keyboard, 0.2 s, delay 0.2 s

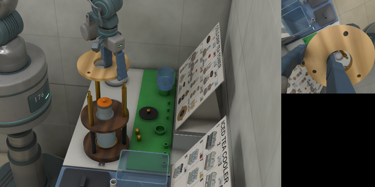R -94 831 1168, -1 100 1, -69 -1 73, 60. Base. Camera 1213, 1 63 78, 100 -2 0

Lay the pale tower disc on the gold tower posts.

> a1 f7 s2 x10
